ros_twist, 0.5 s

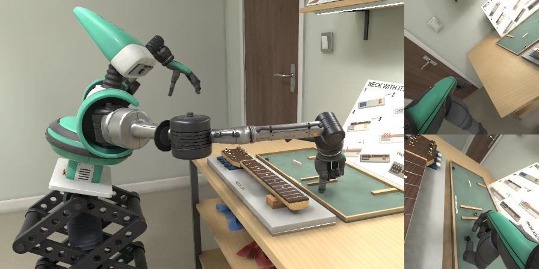R 640 -422 19, 0 -1 -100, 57 82 0, 12, tips 18 28 106, 17 66 107, 7 43 74, -10 40 66, -21 39 60. L 403 230 224, 0 0 -100, -100 0 0, 96, tips 15 12 123, 21 -106 124, 4 -106 125, -13 -107 122, -28 -104 102. Base. Camera 87 -1277 432, 24 94 -25, 97 -26 -5

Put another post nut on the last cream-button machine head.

right_twist: {linear: {x: -0.001, y: -0.001, z: -0.031}, angular: {x: 0.01, y: 0.01, z: -0.01}}
right_gripper: {position: 0.004}
right_thumb: {thumb_x: 0.002, thumb_y: 0.009, thumb_z: 0.000}
right_index: {index_x: 0.003, index_y: -0.015, index_z: 0.000}
right_middle: {middle_x: 0.000, middle_y: 0.000, middle_z: 0.000}
right_ring: {ring_x: 0.000, ring_y: 0.000, ring_z: 0.000}
right_little: {little_x: 0.000, little_y: 0.000, little_z: 0.000}
left_twist: {linear: {x: 0.000, y: 0.000, z: 0.000}, angular: {x: 0.00, y: 0.00, z: 0.00}}
left_gripper: {position: 0.096}
left_thumb: {thumb_x: 0.000, thumb_y: 0.000, thumb_z: 0.000}
left_index: {index_x: 0.000, index_y: 0.000, index_z: 0.000}
left_middle: {middle_x: 0.000, middle_y: 0.000, middle_z: 0.000}
left_ring: {ring_x: 0.000, ring_y: 0.000, ring_z: 0.000}
left_little: {little_x: 0.000, little_y: 0.000, little_z: 0.000}
cmd_vel: {linear: {x: 0.000, y: 0.000}, angular: {z: 0.000}}
